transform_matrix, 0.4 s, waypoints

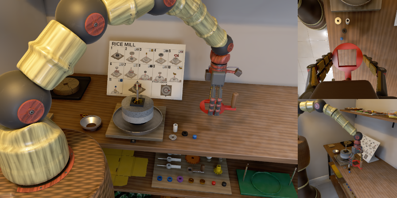R 468 -611 164, 0 0 -100, 98 -21 0, 105. Base. Camera -502 -225 840, 84 -10 -54, -11 -99 1
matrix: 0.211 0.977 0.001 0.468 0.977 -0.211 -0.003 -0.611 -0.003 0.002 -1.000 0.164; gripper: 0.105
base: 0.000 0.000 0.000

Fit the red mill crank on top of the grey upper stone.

matrix: 0.210 0.978 -0.003 0.502 0.978 -0.210 0.003 -0.525 0.002 -0.004 -1.000 0.245; gripper: 0.095
